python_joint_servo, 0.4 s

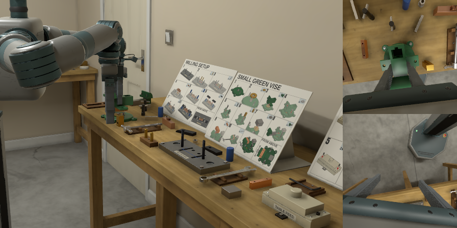R joints 93 78 -78 140 -78 99 -117, 375 -369 189, 0 0 -100, 0 100 0, 128. L joints 81 55 -84 136 -95 92 101, 428 244 89, 0 -1 -100, 34 -94 1, 42. Torso joints 711. Base. Camera 343 -1667 535, 17 95 -26, 98 -17 2
right.servo_j([1.628, 1.354, -1.369, 2.439, -1.365, 1.727, -2.039])
right.gripper.move(0.128)
left.servo_j([1.414, 0.963, -1.473, 2.382, -1.658, 1.608, 1.755])
left.gripper.move(0.042)
torso.move(0.711)
base.move(0.000, 0.000, 0.000)

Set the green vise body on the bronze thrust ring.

right.servo_j([1.627, 1.355, -1.369, 2.441, -1.367, 1.725, -2.040])
left.servo_j([1.410, 0.961, -1.473, 2.383, -1.663, 1.607, 1.758])
left.gripper.move(0.032)
